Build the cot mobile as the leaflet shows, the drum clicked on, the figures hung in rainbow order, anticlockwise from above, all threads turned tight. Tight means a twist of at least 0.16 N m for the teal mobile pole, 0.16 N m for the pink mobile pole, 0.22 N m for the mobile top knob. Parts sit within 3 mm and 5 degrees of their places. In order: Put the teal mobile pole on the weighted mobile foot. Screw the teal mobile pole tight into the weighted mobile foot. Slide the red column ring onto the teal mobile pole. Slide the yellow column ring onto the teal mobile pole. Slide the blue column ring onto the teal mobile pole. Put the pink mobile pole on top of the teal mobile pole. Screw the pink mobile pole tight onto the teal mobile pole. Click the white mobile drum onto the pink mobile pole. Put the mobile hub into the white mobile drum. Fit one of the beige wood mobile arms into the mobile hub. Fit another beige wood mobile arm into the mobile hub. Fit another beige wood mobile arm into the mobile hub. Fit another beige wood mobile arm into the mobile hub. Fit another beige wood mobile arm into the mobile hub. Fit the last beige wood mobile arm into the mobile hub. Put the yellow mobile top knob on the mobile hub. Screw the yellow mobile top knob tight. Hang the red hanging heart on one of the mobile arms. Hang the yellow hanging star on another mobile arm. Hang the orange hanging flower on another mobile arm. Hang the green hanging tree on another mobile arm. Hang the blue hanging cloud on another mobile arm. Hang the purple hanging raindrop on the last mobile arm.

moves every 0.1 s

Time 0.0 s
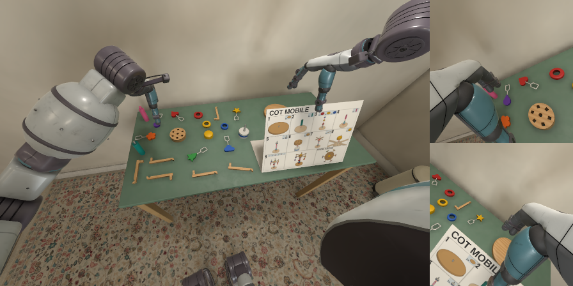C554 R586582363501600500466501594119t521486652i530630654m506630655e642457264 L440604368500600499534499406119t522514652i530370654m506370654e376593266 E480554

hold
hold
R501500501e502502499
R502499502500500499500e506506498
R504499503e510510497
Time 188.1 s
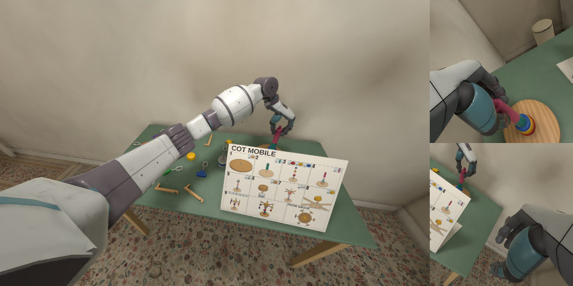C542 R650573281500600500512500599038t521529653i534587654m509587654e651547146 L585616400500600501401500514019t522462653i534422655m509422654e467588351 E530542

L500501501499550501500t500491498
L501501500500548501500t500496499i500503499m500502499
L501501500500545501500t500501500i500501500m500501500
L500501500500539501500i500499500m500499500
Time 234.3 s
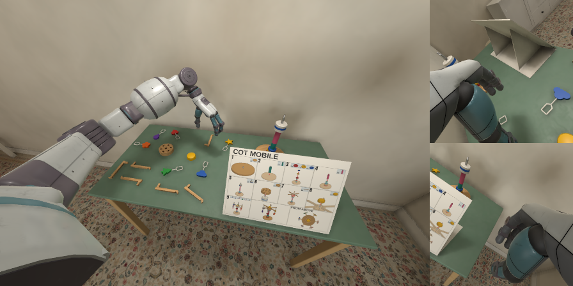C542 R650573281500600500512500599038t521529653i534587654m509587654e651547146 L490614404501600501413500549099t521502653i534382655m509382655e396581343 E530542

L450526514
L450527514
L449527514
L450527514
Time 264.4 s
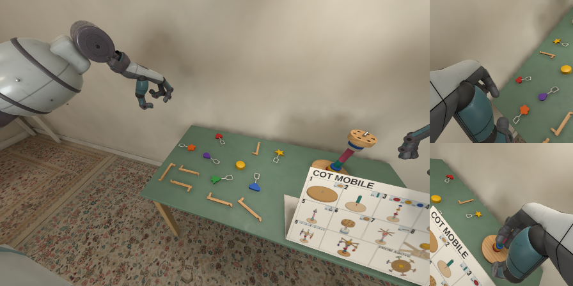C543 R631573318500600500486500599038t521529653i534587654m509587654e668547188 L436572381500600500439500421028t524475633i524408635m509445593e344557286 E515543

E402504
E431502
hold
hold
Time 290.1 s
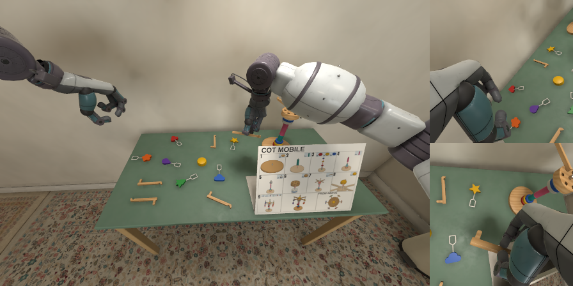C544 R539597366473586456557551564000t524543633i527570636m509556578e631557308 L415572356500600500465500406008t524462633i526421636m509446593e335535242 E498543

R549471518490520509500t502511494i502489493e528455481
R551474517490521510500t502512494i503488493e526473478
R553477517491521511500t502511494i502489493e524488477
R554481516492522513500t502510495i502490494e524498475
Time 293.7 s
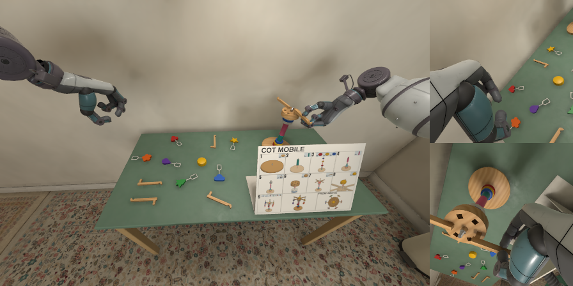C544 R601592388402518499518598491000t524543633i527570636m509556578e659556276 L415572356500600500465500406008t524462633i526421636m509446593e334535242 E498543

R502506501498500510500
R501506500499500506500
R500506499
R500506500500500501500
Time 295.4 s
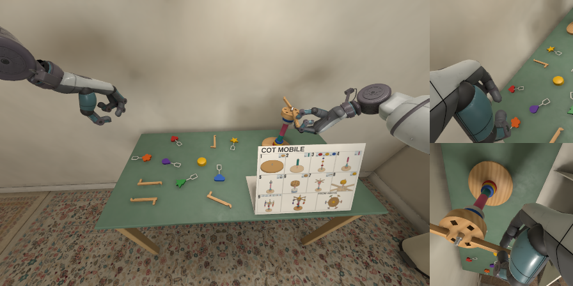C544 R593596389407511534507599487000t524543633i527571636m509555581e666557261 L415572356500600500465500406008t524462633i526421636m509446593e334535243 E498543

R489500501500515500500
R493500501500510501500t500502499m500500501
Ri500498499m500500502
R499500500500501500500m500500503
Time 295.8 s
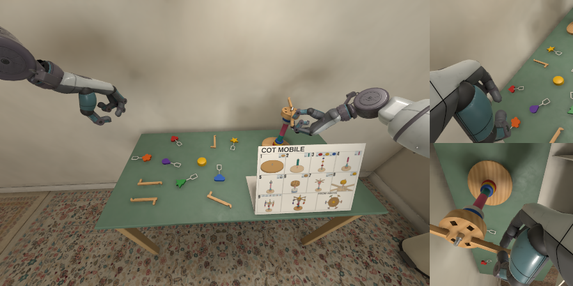C544 R590596390413510548504599486000t524542633i527571636m509555582e668555257 L415572356500600500465500406008t524462633i526421636m509446593e335535243 E498543

Rt501502499
hold
hold
Rt500501500i500499500
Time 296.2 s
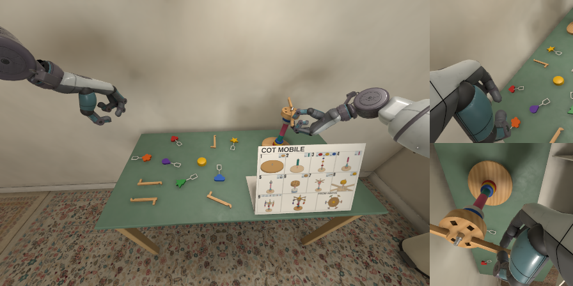C544 R590596389413511548504599486000t525542633i527571636m509555585e668555257 L415572356500600500465500406008t524462633i526421636m509446593e335535243 E498543

R500499500t499500500i500499500
Rt500499500i500501500
hold
Rt500499500i500502500
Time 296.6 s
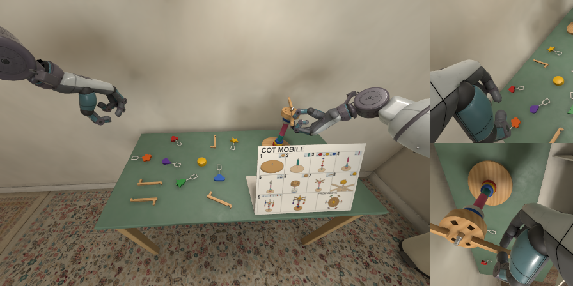C544 R590595389413511548504599486002t524541633i527572636m509555585e668555257 L415572356500600500465500406008t524462633i526421636m509446593e335535242 E498543

R501500500t500498500
R505500498t500495500i499505500
R510499495t500496500i499506499m500500504
R517498490t500499500m500500506
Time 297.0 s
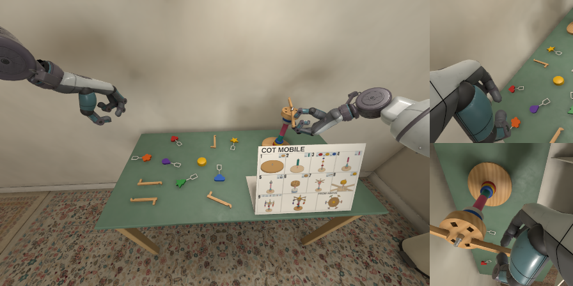C544 R592595389413511548504599486008t524537633i526576636m509555586e668555256 L415572356500600500465500406008t524462633i526421636m509446593e335535242 E498543

R521498487m500500506
R520499488m500500504
R514499492
R507499497
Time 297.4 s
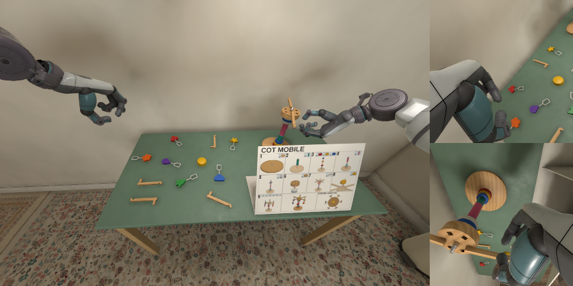C544 R599595384413510548504599486008t524538633i526579635m509554592e670552250 L415572356500600500465501406008t524462633i526421636m509446593e334535243 E498543

Rm500500501
hold
hold
hold
L500499500
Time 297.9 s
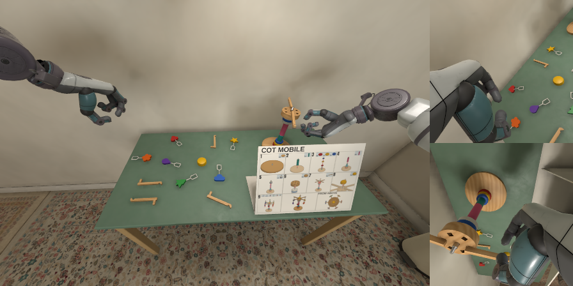C544 R600594384413511548504599486008t524538633i526579635m509554593e670552250 L415572356500600500465500406008t524462633i526421636m509446593e334535243 E498543

R500499500 L500499500
Re501502500 L500499500e500502501
Le500506502
Re501510499 Le500511503
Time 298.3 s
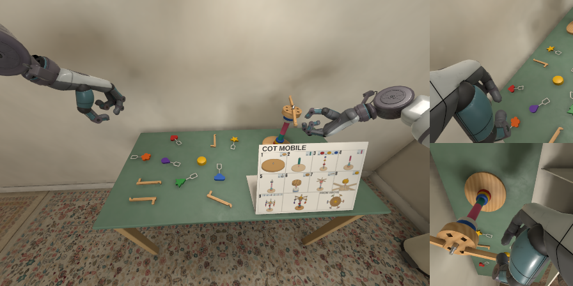C544 R600591383413511548504599486008t524538633i526579635m509554593e671550249 L415568355500600500465500406008t524462633i526421636m509446593e335533242 E498543

Re501511499 L500497500e500512504
Re501514499 Le501514504
R500499500e501514500 Le501515505
Re501514500 Le501514505
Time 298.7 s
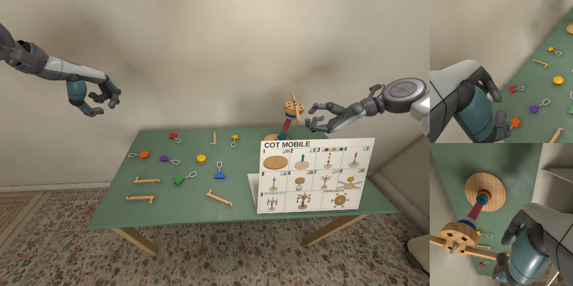C544 R600585382413511548504599486008t524538633i526579635m509554593e671548247 L415562353500600500465500406008t524462633i526421636m509446593e335532242 E498543

Re501514500 Le501514505
Re501514500 Le501514505
Re501514500 Le501514506
R500500500e501515500 Le501514506
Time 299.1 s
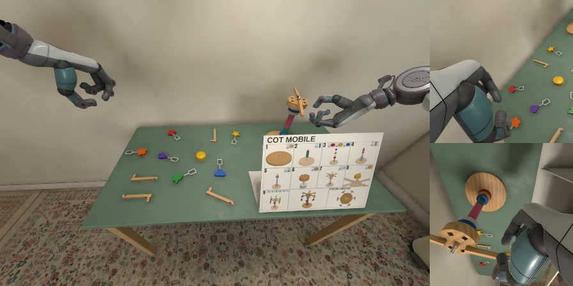C544 R600577380413511548504599486008t524538633i526579635m509554593e672546246 L415554352500600501465501406008t524462633i526421636m509446593e335529242 E498543

Re501516501 Le501514506
R500500500e501517501 L500500500e501516507
Re501518501 Le501517508
R500500500e501516501 L500501500e501515507
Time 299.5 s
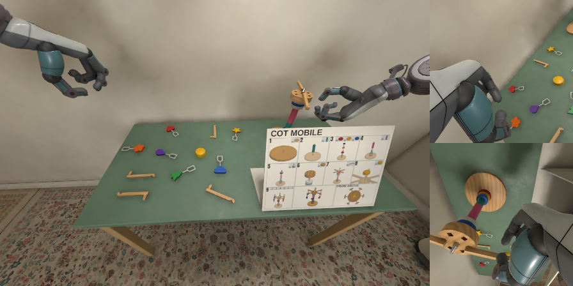C544 R600568377413511548504599486008t524538633i526579635m509554593e672544244 L415545349500600501465501406008t524462633i526421636m509446593e335527242 E498543

Re500512501 Le502511505
R500500500e500508501 Le501507504
R500501500e500505500 Le501503503
hold
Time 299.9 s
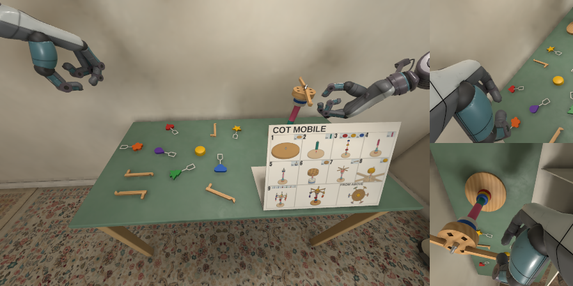C544 R600564377413511548504599486008t524538633i526579635m509554593e672544244 L415541349500600500465500406008t524462633i526421636m509446593e336527242 E498543

R500501500
hold
hold
L505505504499497500500
L511511509499493500500
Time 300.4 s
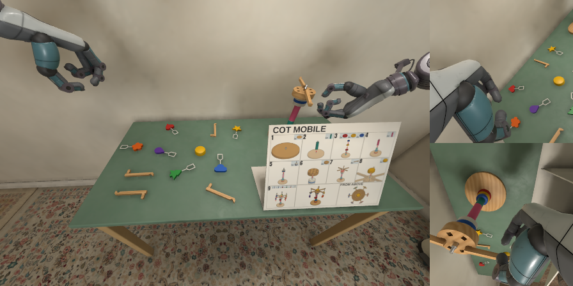C544 R600564377413510548504599486008t524538633i526579635m509554593e672545244 L416542350500600500468500405008t524462633i526421636m509446593e336527243 E498543

L522520517499487500500
L529527524500483500500
L534532528499480499500
Re500500501 L535534530499479499500e520497545
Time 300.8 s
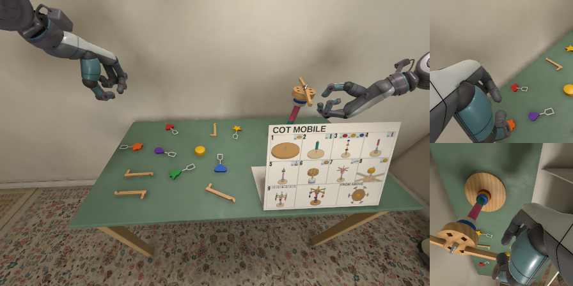C544 R600564377413511548504599486008t524538633i526579635m509554593e672544244 L428553359501600498491498400008t524462633i526421636m509446593e340527255 E498543

L536534530500478499500e523496548
R500500500 L536534531500478499500
L536534531500478499500
L535535531500478499500
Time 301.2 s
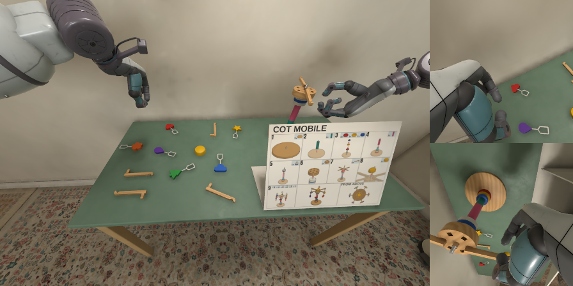C544 R600564377413511548504599486008t524538633i526579635m509554593e672544244 L442566371503600497521497402008t524462633i526421636m509446593e351526275 E498543

L535535530500478499500e537504549
L535534529501477499500
L536534529501477500500
L537536528501476500500
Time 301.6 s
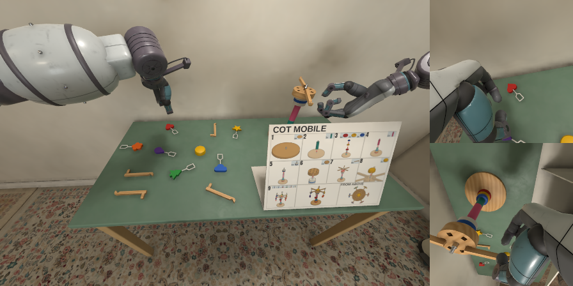C544 R600564377413511548504599486008t524538633i526579635m509554593e672544244 L456580383505600499551496414008t524462633i526421636m509446593e367529295 E498543

L538536528501475500500e552512545
L538535527501475500500
L539534526502474501500
L540535524502473502500
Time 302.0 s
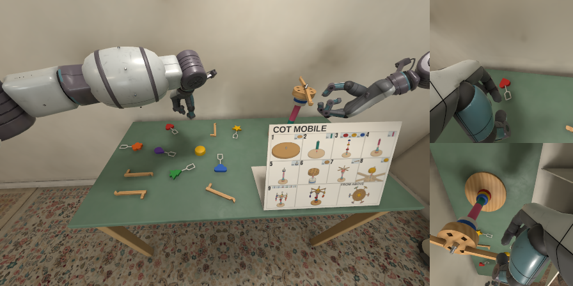C544 R600564377413511548504599486008t524538633i526579635m509554593e672544244 L471594393505600502578497437008t524462633i526421636m509446593e389535312 E498543

L541535523501472503500e573510536
L542535522501471504500e579495532
L544533521501470505500e588485528
L544533519500470505500e592496522
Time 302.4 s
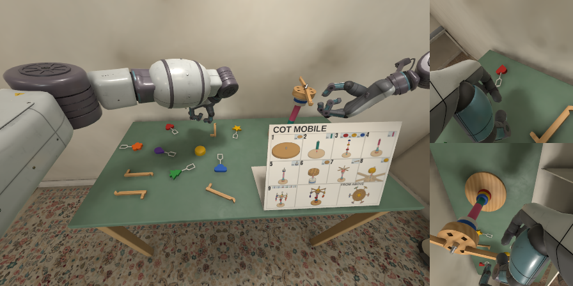C544 R600564377413511548504599486008t524538633i526579635m509554593e672544244 L488608402499600503597502474008t524462633i526421636m509446593e420536325 E498543

L542529517500471505500e591512515
L538527514499473505500
L530521510499478504500
L521516506499485503500
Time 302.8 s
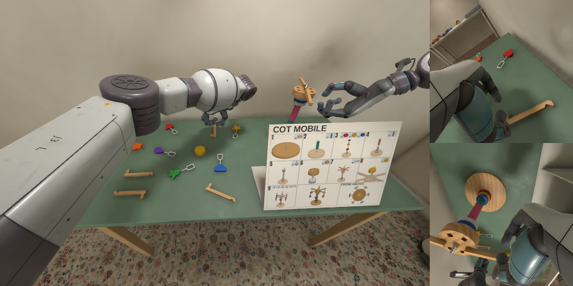C544 R600564376413511548504599486008t524538633i526579635m509554593e672544243 L501618407492600499599508509008t524462633i526421636m509446593e454543328 E498543

L510508503500492502500
Le509508498
hold
hold
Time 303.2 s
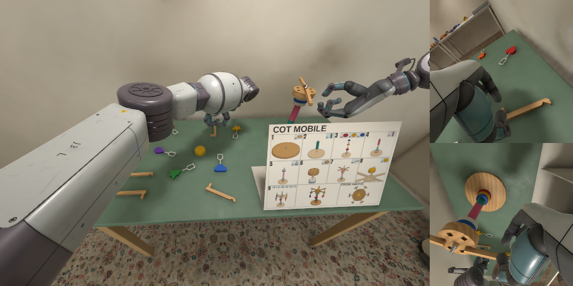C544 R600564377413511548504599486008t524538633i526579635m509554593e672544244 L503619408491600499599509513008t524462633i526421636m509446593e462547328 E498543

hold
L500506507
L500514514500501500500
L500523520
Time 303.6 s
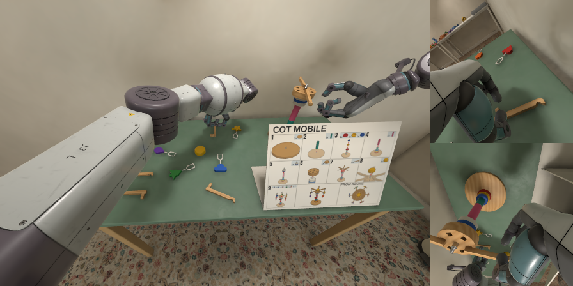C544 R600564377413511548504599486008t524538633i526579635m509554593e672544244 L503623411491600499599509512008t524462633i526421636m509446593e465549328 E498543

L500527522501501499500
L500526516
L500519508
L500513502
